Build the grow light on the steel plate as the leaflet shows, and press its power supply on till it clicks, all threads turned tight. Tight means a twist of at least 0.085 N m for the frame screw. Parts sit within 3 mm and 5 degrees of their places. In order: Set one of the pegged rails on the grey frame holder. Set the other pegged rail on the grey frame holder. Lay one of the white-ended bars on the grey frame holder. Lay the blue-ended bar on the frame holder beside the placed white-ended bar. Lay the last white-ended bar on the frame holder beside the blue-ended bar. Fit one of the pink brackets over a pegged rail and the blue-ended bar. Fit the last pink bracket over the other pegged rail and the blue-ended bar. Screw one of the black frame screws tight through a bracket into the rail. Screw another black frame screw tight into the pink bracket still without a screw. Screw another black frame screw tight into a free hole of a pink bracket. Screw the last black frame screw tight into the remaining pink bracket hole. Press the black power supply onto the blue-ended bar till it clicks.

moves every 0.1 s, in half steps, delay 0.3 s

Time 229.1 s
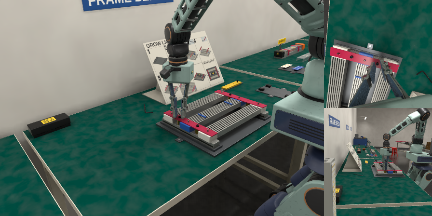C526 R510605463500600500400500499019e547481404

R500500500499380503500
R500500500501382502500e516482535
R500500500501382502500
R501500497498382501500
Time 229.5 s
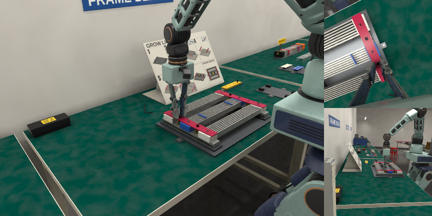C526 R510605463500600499438499421019e551475414

R501498502498382501500e514486536
R498498501499382503500
R500500500501380502500
R503500501501382502500
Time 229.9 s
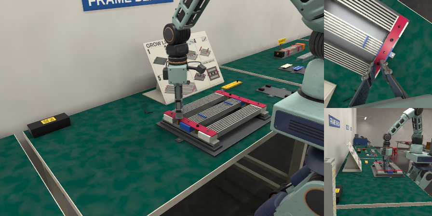C526 R510605463501600499523499403019e554472421

R500500500499382503500e515492533
R500500500498382501500
R500498500498382501500
R500500500499380503500
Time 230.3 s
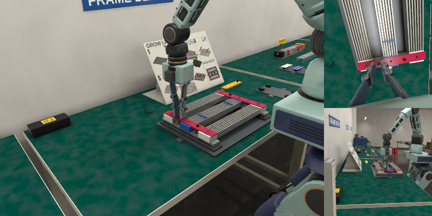C526 R510605463500600500590500457019e557469429

R500504500499380503500
R500506500501392502500e507500529
R500504500500434500500
R502502499500476500482
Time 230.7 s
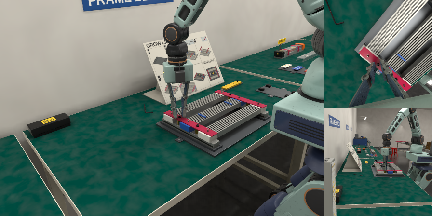C526 R510606463500600500594500535019e561468438

R500502500
hold
hold
hold
